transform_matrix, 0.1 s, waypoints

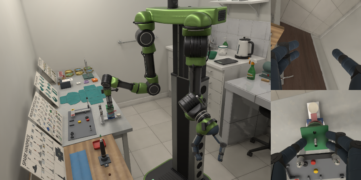R 315 -421 932, 0 0 -100, 36 93 0, 37, tips 0 -27 145, 12 27 147, -12 27 147. L 388 562 1093, 41 46 -79, -38 87 31, 67, tips 0 42 145, 12 -42 147, -12 -41 147. Base. Camera 986 983 1705, -50 -77 -40, -81 58 -8
right matrix: -0.932 0.362 -0.004 0.315 0.362 0.932 0.002 -0.421 0.004 0.001 -1.000 0.932; gripper: 0.037; thumb: 0.000 -0.027 0.145; index: 0.012 0.027 0.147; middle: -0.012 0.027 0.147
left matrix: -0.830 -0.376 0.413 0.388 -0.169 0.874 0.457 0.562 -0.532 0.309 -0.788 1.093; gripper: 0.067; thumb: 0.000 0.042 0.145; index: 0.012 -0.042 0.147; middle: -0.012 -0.041 0.147
base: 0.000 0.000 0.000

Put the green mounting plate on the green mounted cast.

right matrix: -0.932 0.362 -0.004 0.315 0.362 0.932 0.002 -0.421 0.004 0.001 -1.000 0.924; gripper: 0.022; thumb: 0.000 -0.012 0.140; index: 0.012 0.015 0.143; middle: -0.012 0.015 0.143
left matrix: -0.831 -0.374 0.412 0.388 -0.168 0.874 0.456 0.561 -0.531 0.310 -0.789 1.094; gripper: 0.066; middle: -0.012 -0.042 0.147
